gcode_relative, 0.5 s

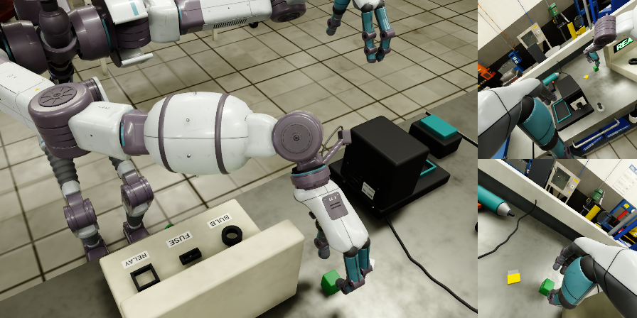R 1000 243 80, 6 -1 -100, 99 -8 6, 46, tips 21 25 153, 34 91 155, 10 91 154. L 653 548 282, 0 0 -100, -100 0 0, 119, tips 21 14 152, 30 -130 154, 6 -130 154. Camera 1287 -132 743, -63 38 -68, 52 86 0

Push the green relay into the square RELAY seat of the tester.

T1 G91 G1 X0.5 Y0.9 Z-6.6 A0.0 B0.0 C0.0 S46.5
T2 G91 G1 X0.1 Y-0.1 Z0.0
